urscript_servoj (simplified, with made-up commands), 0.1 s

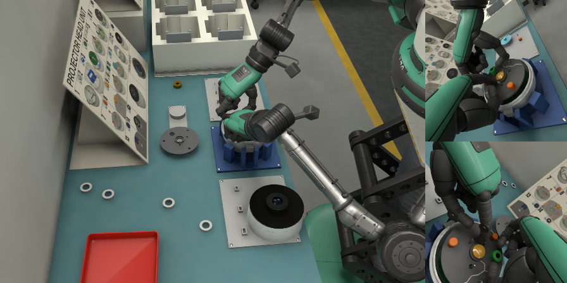R joints 78 41 -81 116 48 -67 49, 479 -19 885, 0 0 -100, 87 50 0, 15, tips 18 26 106, 17 68 108, 7 43 74, -10 41 66, -22 39 59. L joints 32 35 -26 117 63 -77 -21, 457 78 884, 6 -10 -99, -43 90 -11, 0, tips 33 -78 94, 29 -112 121, 5 -40 64, -10 -37 59, -22 -37 54. Torso joints 229. Base. Camera 502 860 1672, 3 -71 -71, -100 -4 0
right: servoj([1.3689, 0.7185, -1.4098, 2.0293, 0.8424, -1.1647, 0.8506])
right: rq_move(216)
right: set_thumb([0.018, 0.026, 0.106])
right: set_index([0.017, 0.068, 0.108])
right: set_middle([0.007, 0.043, 0.074])
right: set_ring([-0.010, 0.041, 0.066])
right: set_little([-0.022, 0.039, 0.059])
left: servoj([0.5576, 0.6095, -0.4535, 2.0463, 1.0965, -1.3402, -0.3736])
left: rq_move(255)
left: set_thumb([0.033, -0.078, 0.094])
left: set_index([0.029, -0.112, 0.121])
left: set_middle([0.005, -0.040, 0.064])
left: set_ring([-0.010, -0.037, 0.059])
left: set_little([-0.022, -0.037, 0.054])
set_torso([0.229])
set_base([0.000, 0.000, 0.0000])

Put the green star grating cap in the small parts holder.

right: servoj([1.3700, 0.7167, -1.4091, 2.0235, 0.8462, -1.1629, 0.8464])
right: rq_move(228)
right: set_thumb([0.018, 0.031, 0.106])
right: set_index([0.018, 0.063, 0.108])
right: set_ring([-0.010, 0.041, 0.065])
right: set_little([-0.021, 0.039, 0.059])
left: servoj([0.5781, 0.6038, -0.4893, 2.0255, 1.0642, -1.3709, -0.3643])
left: set_thumb([0.032, -0.078, 0.094])
left: set_index([0.027, -0.095, 0.126])
left: set_middle([0.006, -0.040, 0.065])
left: set_ring([-0.010, -0.038, 0.058])
set_base([0.000, 0.000, 0.0001])
